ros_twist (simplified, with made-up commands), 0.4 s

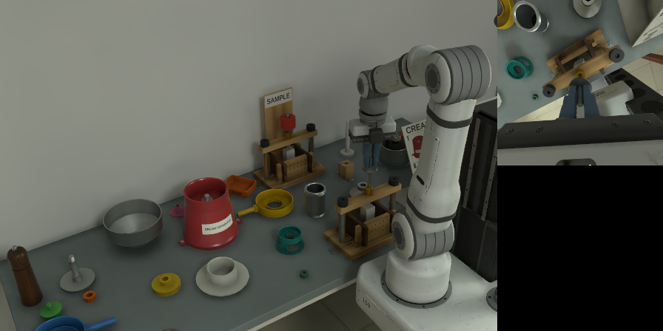R -3 -280 250, 0 0 -100, -94 35 0, 10. Base. Camera 839 789 1065, -35 -78 -52, -89 45 -6

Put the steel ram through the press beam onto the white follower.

twist: {linear: {x: -0.001, y: 0.001, z: -0.085}, angular: {x: 0.00, y: 0.00, z: 0.00}}
gripper: {position: 0.000}
cmd_vel: {linear: {x: 0.000, y: 0.000}, angular: {z: 0.000}}
